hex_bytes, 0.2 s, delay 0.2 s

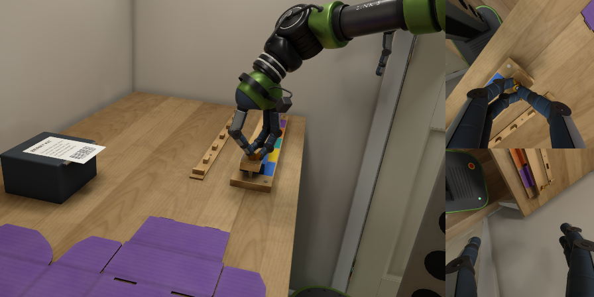R 383 152 1090, -33 91 24, -74 -41 54, 126, tips 0 -75 146, 12 74 147, -12 74 147. L 83 297 705, -1 100 0, -91 -1 -42, 0, tips 0 5 141, 12 -14 148, -12 -4 144. Base. Camera 373, 4 39 92, 100 -9 0

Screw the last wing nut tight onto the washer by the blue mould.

8008008008008008000008008008008008008008008008008007FD7F97FA802703FFF800800800800800800800800800800800800
